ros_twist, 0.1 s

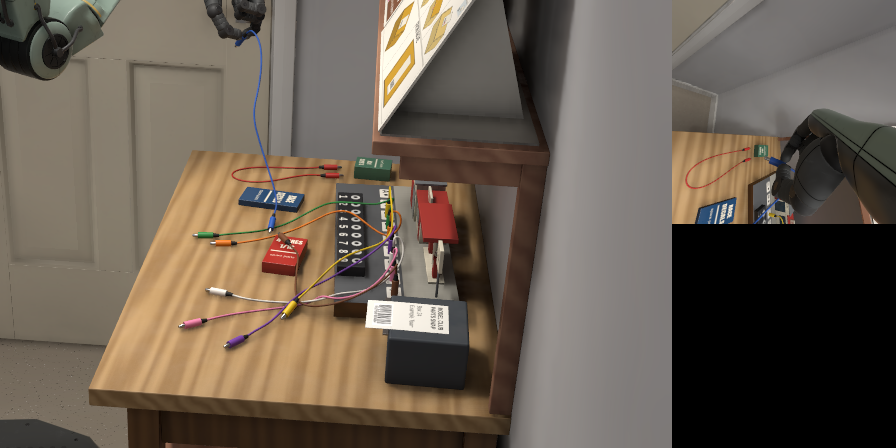R 490 295 261, 31 -44 -84, 81 59 0, 0, tips 23 41 129, 25 65 131, 8 54 76, -14 51 68. Camera 402 -1720 866, 12 89 -44, 99 -11 5

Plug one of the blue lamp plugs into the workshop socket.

twist: {linear: {x: 0.000, y: 0.000, z: 0.000}, angular: {x: 0.00, y: 0.00, z: 0.00}}
gripper: {position: 0.000}
thumb: {thumb_x: 0.000, thumb_y: -0.032, thumb_z: 0.012}
index: {index_x: -0.008, index_y: 0.028, index_z: 0.019}
middle: {middle_x: 0.000, middle_y: 0.000, middle_z: 0.000}
ring: {ring_x: 0.000, ring_y: 0.000, ring_z: 0.000}
